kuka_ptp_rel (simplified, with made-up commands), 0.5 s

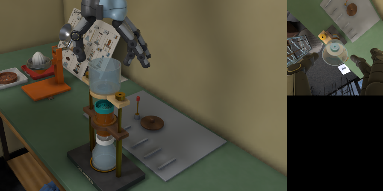R joints -17 25 -20 128 18 29 3, 555 0 406, 0 0 -100, 95 -32 0, 102, tips 0 -65 176, 30 111 167, 0 60 178, -30 113 166. Torso joints 793. Base. Camera 448 -808 771, 23 83 -51, 97 -23 6

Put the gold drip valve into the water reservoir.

PTP_REL {A1 -4.18, A2 0.37, A3 -0.32, A4 -3.81, A5 -1.22, A6 3.35, A7 5.05}
GRIP(76.5)
SET_thumb({thumb_x 0.0, thumb_y 13.0, thumb_z 0.3})
SET_index({index_x 0.0, index_y 5.2, index_z -4.3})
SET_middle({middle_x 0.0, middle_y -18.6, middle_z 0.0})
SET_ring({ring_x 0.0, ring_y 4.5, ring_z -3.9})
